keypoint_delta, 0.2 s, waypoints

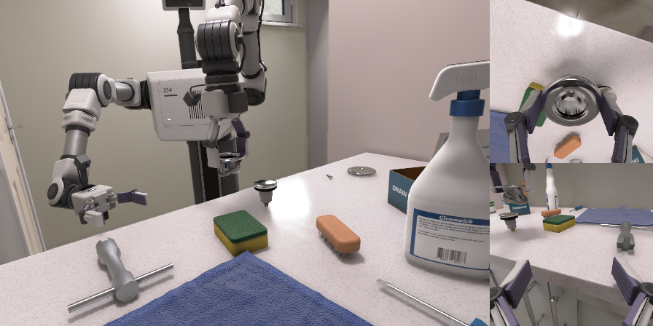R -258 233 557, 86 1 -52, -52 0 -86, 96. L -41 142 576, 1 100 0, 65 -1 76, 70. Camera 262, -2 26 97, 100 6 0

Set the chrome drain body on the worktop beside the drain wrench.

R500499499499503502501502501 L405516470486502494511500503
